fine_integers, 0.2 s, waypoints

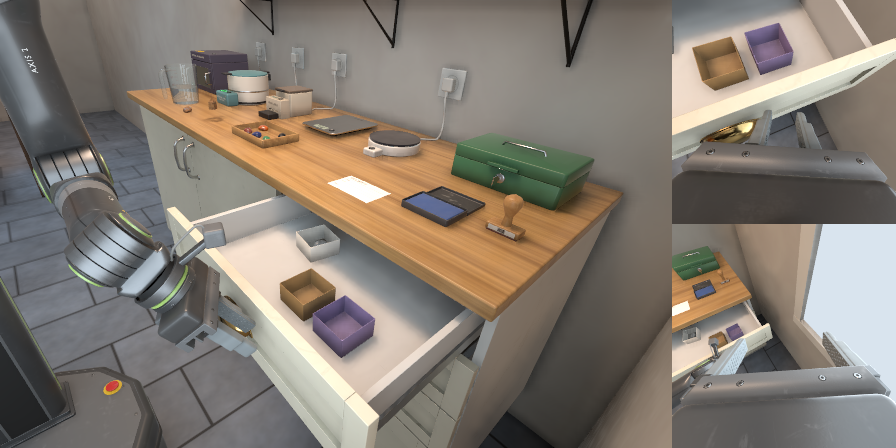R 620 125 448, 43 69 -58, 86 -50 5, 110. L 484 372 73, 28 55 -79, 89 -45 0, 34. Camera 825 226 465, -64 58 -50, 65 76 4
62016,12535,44837,-21239,-12572,-11362,11000,48413,37204,7319,-22867,-14023,-7894,3417

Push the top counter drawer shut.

62144,12681,44837,-21256,-12569,-11369,11000,48770,42190,6319,-22761,-14008,-7949,3446
